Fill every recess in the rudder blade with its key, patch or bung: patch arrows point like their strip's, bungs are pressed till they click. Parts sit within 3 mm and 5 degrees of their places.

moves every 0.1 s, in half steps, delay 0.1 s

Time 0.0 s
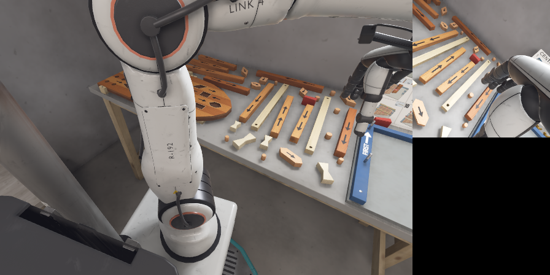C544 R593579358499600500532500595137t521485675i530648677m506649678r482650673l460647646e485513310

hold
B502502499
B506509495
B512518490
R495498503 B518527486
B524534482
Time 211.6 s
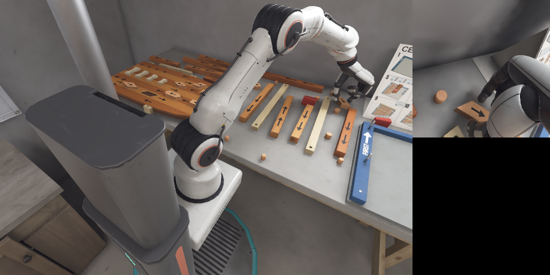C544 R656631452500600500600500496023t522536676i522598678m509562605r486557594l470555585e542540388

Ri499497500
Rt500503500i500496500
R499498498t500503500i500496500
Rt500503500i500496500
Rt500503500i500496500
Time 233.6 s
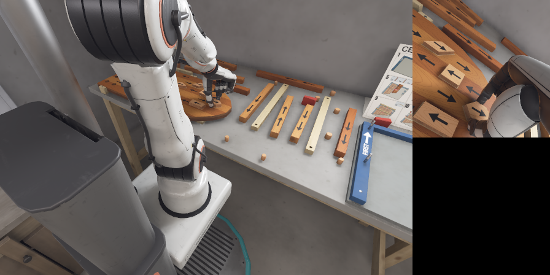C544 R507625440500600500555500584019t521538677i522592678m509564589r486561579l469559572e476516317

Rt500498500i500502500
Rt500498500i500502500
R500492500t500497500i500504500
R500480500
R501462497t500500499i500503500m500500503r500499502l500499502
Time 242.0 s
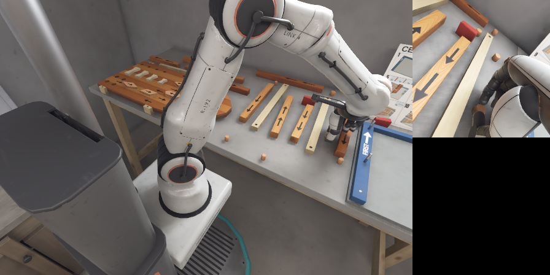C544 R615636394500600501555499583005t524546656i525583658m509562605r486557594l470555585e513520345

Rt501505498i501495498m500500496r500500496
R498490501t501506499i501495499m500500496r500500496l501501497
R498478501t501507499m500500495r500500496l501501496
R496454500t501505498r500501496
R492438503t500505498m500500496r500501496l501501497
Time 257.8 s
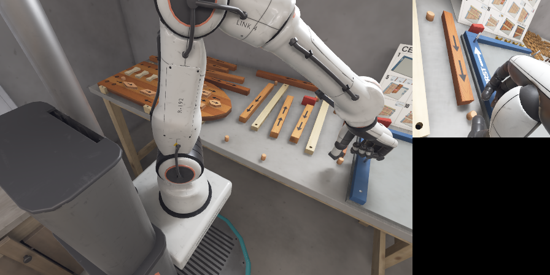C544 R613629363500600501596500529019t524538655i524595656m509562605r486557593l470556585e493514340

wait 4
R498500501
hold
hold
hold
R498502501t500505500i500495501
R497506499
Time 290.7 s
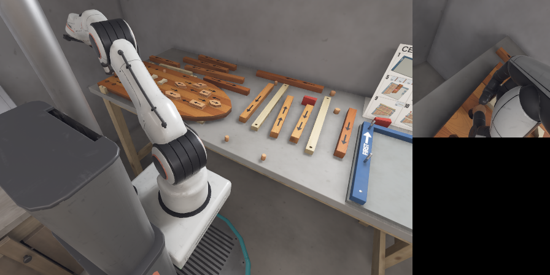C544 R376624507500600501531499595006t524546655i526583657m509564589r486561579l468559572e436548394

Rm500500501
R501496497
R501490497t500505498
R501484494r500500501
R499488479
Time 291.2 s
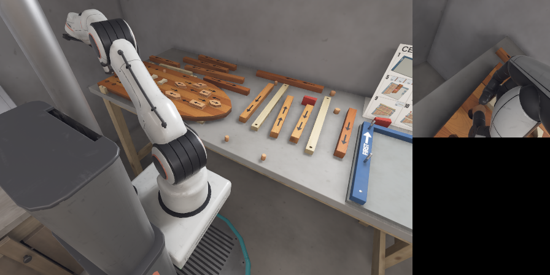C544 R376623507500600501531499595006t525546655i526583657m509564590r486561579l469559572e436548394

R496494464
R493498457
R493500459
R496510476
R500518493i501495497
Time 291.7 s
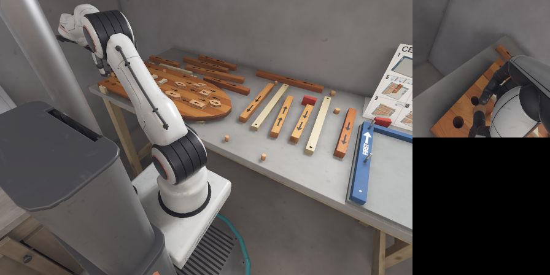C544 R374623498500600501531499595006t524546655i526583657m509564590r486561580l469559573e437542388

R502516499
hold
hold
hold
R502500499
R502502499
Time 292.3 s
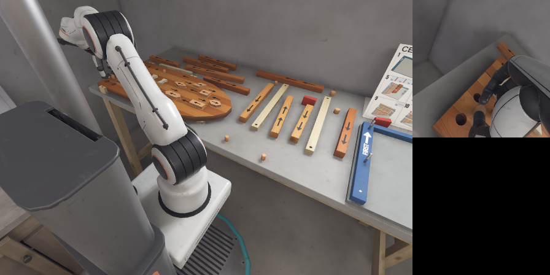C544 R374625498500600501531499595006t524546655i526583657m509564590r486561580l469559573e437542388

R502504499
hold
R501502497
hold
R502502499
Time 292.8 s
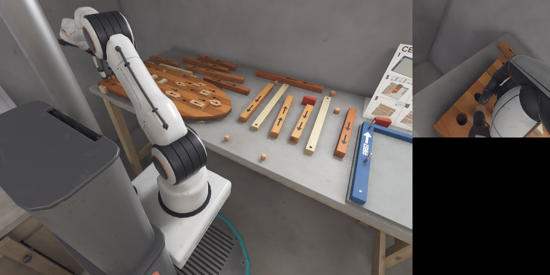C544 R374626498500600501531499595006t524546655i526583657m509564590r486561580l469559573e436543388

R502502499
R502498499
Ri501494496
Rr500500499
Ri501494497m500500499
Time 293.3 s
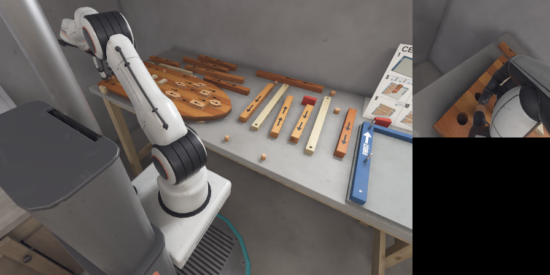C544 R374627498500600501531499595006t524546655i526582656m509564590r486561580l469559573e436543388

Rt501506498
hold
hold
Rt500503499i500497499
Rt499500500i500501500
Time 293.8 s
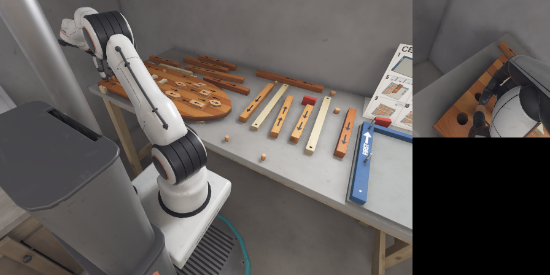C544 R374627498500600501531499595006t525546656i526582656m509564589r486561580l469559573e436543388

Rt500499500
Rt500498500i500502500
Rt500497500i499503500
Rt500496500i499505500m500499503r500499502l500499502
Rt500492500i499510500m500499508r500498506l500500504
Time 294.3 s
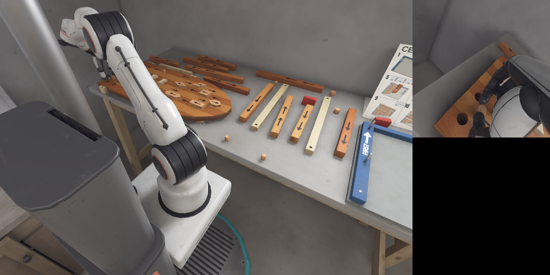C544 R374627498500600501531499595008t524544656i526584656m509564589r486561580l469559573e436543388

Rt500492499i499511500m500497510r500498505l500499505
Rm499499510r500496506l502496505
Ri499504500m499500508r500497505l501497506
Rr500498505l501499505
Rl500501504
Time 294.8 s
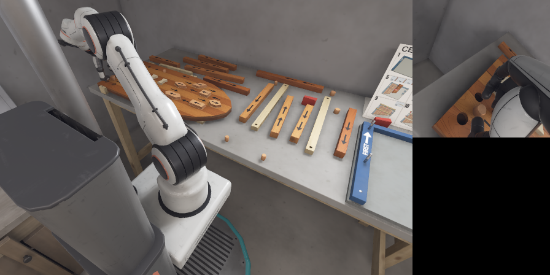C544 R374627498500600501531499595023t524535655i524597656m509561602r486556588l470555580e436543388

Rm500500501r500500502l501500503
Rm500500501r500501502
hold
Rr500501502
hold
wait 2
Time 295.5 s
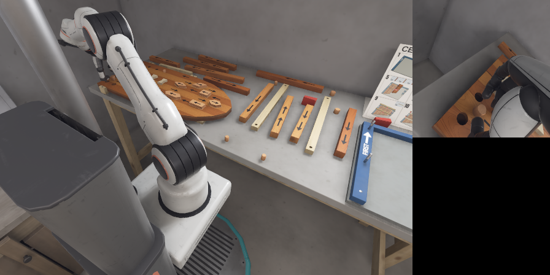C544 R374627498500600501531499595024t524535655i524598656m509562605r486557594l470556585e436543388

hold
R503492498
R503484498498500501500
R502476499
R502470499
R501472497
R501480497
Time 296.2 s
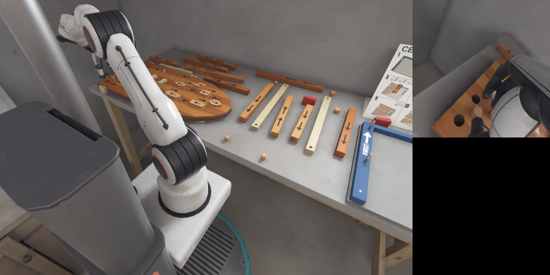C544 R374622498500600500531500595024t524535655i524598656m509562605r486557594l470556585e437542388

hold
R502496499
hold
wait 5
R504500500
hold
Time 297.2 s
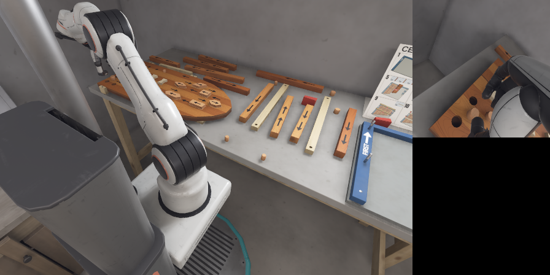C544 R374620498500600500531500595024t524535655i524598656m509562605r486557594l470556585e437542388

R503500498
R502502499500502500500
hold
hold
hold
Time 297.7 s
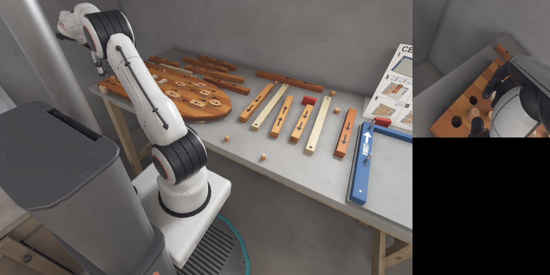C544 R374621498500600500532500595024t524535655i524598656m509562605r486557594l470556585e437542388

R501506497t500504500i500498500
R502514499t500506500i500495500
R502522499
R502524499i500495500
R502520499i500495500
R502512499t500501500i500495500
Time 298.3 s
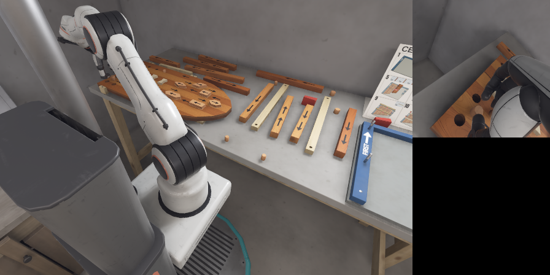C544 R374625498500600500532500595016t524540655i524593656m509562605r486557594l470556585e437543389

Rt500502500i500495500
Rt500503500i500495500
Rt500504500i501495500
Rt500504500i501494500
Rt500503500i501494500
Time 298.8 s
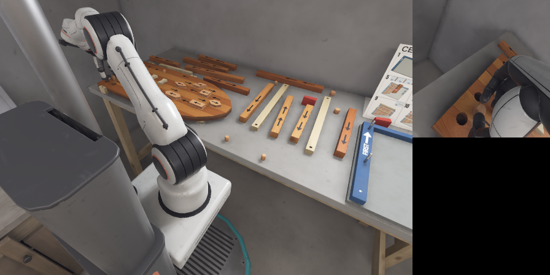C544 R374627498500600500532500595009t524544655i525587657m509561605r486557594l470556585e436543389

Rt500503500i500494500
Rt500499500i500499499
Rt501503498i501496497m500500499r500500498l500500498
Rt501507497i501493496m500500495r500500496l500500496
Rt501509496i501492496r500500496l501500496
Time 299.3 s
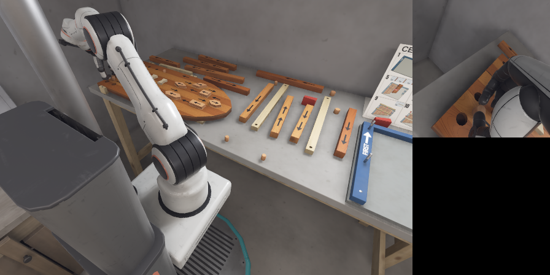C544 R374627498500600500532500595005t524545655i526582657m509562605r486557594l470556584e436543389

R501494497t500505498i500496498m500500495r500500496l501501496
R502486499t500504498i500497498m500500496r500500496l501501496
R502474499m500500496r499500496
R501466497m500500496r499501496l500501497
R493470493m500500496r500501496l500501497
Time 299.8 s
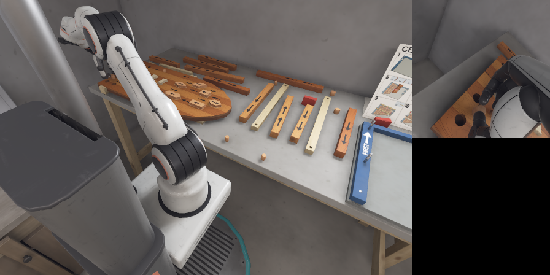C544 R374625498500600500532500595005t524546655i526582657m509562597r486557587l470557578e437543388

R482484488m500500496l500501497
R475502483m500501497r500501497
R472516482m500502498r499502498l500501498
R477518486
R487514491
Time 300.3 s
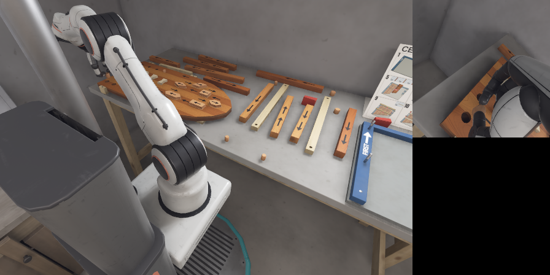C544 R369622495500600500532500595006t524546655i526582656m509563591r486558582l469558574e434544388

R497506495m500500499r500502499
R501502497
hold
hold
R502500499
R502504499
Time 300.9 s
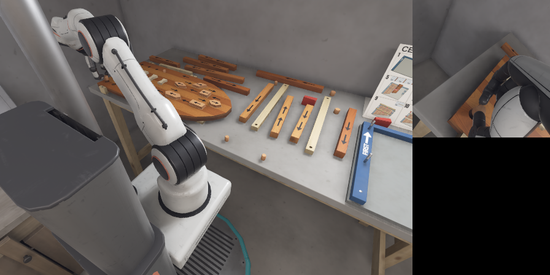C544 R367625495500600500532500595006t524546655i526582656m509563590r486560580l469559573e433545388

R502508499
R502508499
R502506499
R502504499
R501504497
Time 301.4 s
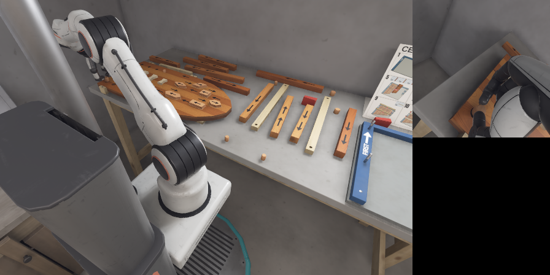C544 R367627495500600500532500595006t524546655i526582656m509563590r486560580l469559573e433545388

R501504497
R502506499t500505498i500496499
R502506499
R502506499t501506498i501495499
Rt501507498i501494498
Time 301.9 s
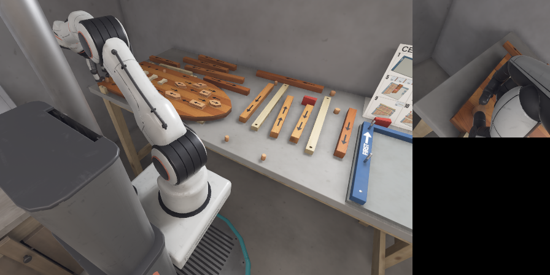C544 R367628495500600500532500595006t524546654i526582657m509563590r486560580l469559573e433545388

Ri501493497r499501499
Rt501508497i501492496m500501499l500501499
Rt502509497i502491496
R503506498t502515494i503486493m500500501l501500500
Rt503522490i504479488r500500501l501499501
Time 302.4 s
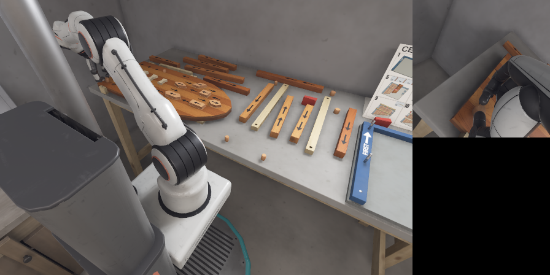C544 R367628495500600500532500595006t524546654i525582657m509564589r485561580l469560572e433545388

R502510496t503523489m500499500r501500500
R502512496i503478487m500500499r500500499
R502514496l500500499
R501516494t504523489
R504518495
